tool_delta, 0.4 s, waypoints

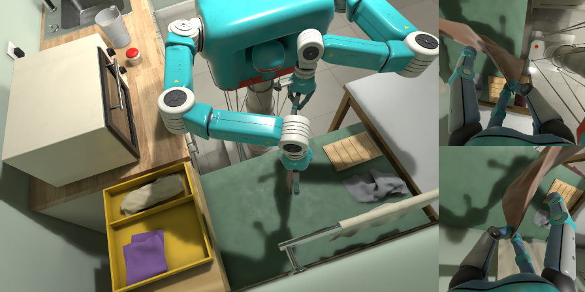R 131 747 307, 16 99 3, 98 -15 -15, 0, tips 0 -4 123, 76 0 122, 0 3 127, -76 0 122. L 161 742 526, -7 98 -21, -92 2 40, 0, tips 0 1 124, 76 0 122, 0 -6 128, -80 0 120. Base. Camera 1773, -12 88 46, 99 14 0

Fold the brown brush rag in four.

R497509504507503477501t500519486i500500500m500466475r499500500 L518533506496503491500t500480486i500500500m500535476r496500497 B500500500
